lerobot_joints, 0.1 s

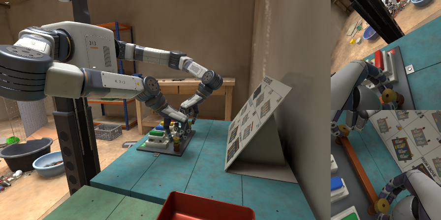R joints 69 44 -94 110 44 -49 46, 516 -88 863, -1 0 -100, 82 57 -1, 20, tips 14 29 124, 24 64 125, 6 63 125, -10 43 56, -22 42 51. L joints 78 22 -99 65 117 -91 -123, 511 114 862, 1 -1 -100, 96 29 0, 19, tips 17 -29 124, 24 -63 125, 6 -64 125, -10 -43 56, -22 -42 51. Torso joints 724. Base. Camera 734 -684 1138, -38 89 -25, 92 38 -5
{"right_j1.pos": 69.4, "right_j2.pos": 43.6, "right_j3.pos": -94.4, "right_j4.pos": 109.9, "right_j5.pos": 43.5, "right_j6.pos": -49.3, "right_j7.pos": 46.3, "right_grip.pos": 21, "right_thumb_x.pos": 14.3, "right_thumb_y.pos": 28.8, "right_thumb_z.pos": 124.1, "right_index_x.pos": 24.3, "right_index_y.pos": 64.0, "right_index_z.pos": 125.2, "right_middle_x.pos": 5.7, "right_middle_y.pos": 63.0, "right_middle_z.pos": 124.8, "right_ring_x.pos": -9.9, "right_ring_y.pos": 43.0, "right_ring_z.pos": 55.8, "right_little_x.pos": -21.9, "right_little_y.pos": 42.1, "right_little_z.pos": 50.5, "left_j1.pos": 77.8, "left_j2.pos": 21.9, "left_j3.pos": -99.3, "left_j4.pos": 65.4, "left_j5.pos": 117.3, "left_j6.pos": -91.4, "left_j7.pos": -123.0, "left_grip.pos": 20, "left_thumb_x.pos": 16.8, "left_thumb_y.pos": -29.3, "left_thumb_z.pos": 124.3, "left_index_x.pos": 23.7, "left_index_y.pos": -63.5, "left_index_z.pos": 125.3, "left_middle_x.pos": 5.8, "left_middle_y.pos": -64.0, "left_middle_z.pos": 124.9, "left_ring_x.pos": -10.2, "left_ring_y.pos": -42.6, "left_ring_z.pos": 56.0, "left_little_x.pos": -21.9, "left_little_y.pos": -41.7, "left_little_z.pos": 50.8, "t1.pos": 724.4, "forward.pos": 0.0, "left.pos": 0.0, "turn_left.pos": 0.0}

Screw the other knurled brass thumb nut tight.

{"right_j1.pos": 64.0, "right_j2.pos": 39.3, "right_j3.pos": -89.6, "right_j4.pos": 112.9, "right_j5.pos": 30.1, "right_j6.pos": -68.1, "right_j7.pos": 71.1, "right_grip.pos": 5, "right_thumb_x.pos": 18.9, "right_thumb_y.pos": 46.7, "right_thumb_z.pos": 119.0, "right_index_x.pos": 22.9, "right_index_y.pos": 56.2, "right_index_z.pos": 123.0, "right_middle_x.pos": 6.2, "right_middle_y.pos": 55.8, "right_middle_z.pos": 121.9, "right_ring_x.pos": -10.0, "right_ring_y.pos": 43.5, "right_ring_z.pos": 55.5, "right_little_x.pos": -21.2, "right_little_y.pos": 41.3, "right_little_z.pos": 50.9, "left_j1.pos": 79.4, "left_j2.pos": 14.6, "left_j3.pos": -102.9, "left_j4.pos": 62.8, "left_j5.pos": 109.0, "left_j6.pos": -101.9, "left_j7.pos": -145.4, "left_grip.pos": 5, "left_thumb_x.pos": 14.0, "left_thumb_y.pos": -47.1, "left_thumb_z.pos": 118.4, "left_index_x.pos": 22.9, "left_index_y.pos": -55.2, "left_index_z.pos": 122.2, "left_middle_x.pos": 5.7, "left_middle_y.pos": -55.5, "left_middle_z.pos": 121.9, "left_ring_x.pos": -10.6, "left_ring_y.pos": -42.1, "left_ring_z.pos": 56.6, "left_little_x.pos": -21.5, "left_little_y.pos": -41.7, "left_little_z.pos": 50.7, "t1.pos": 724.3, "forward.pos": 0.0, "left.pos": -0.1, "turn_left.pos": 0.0}
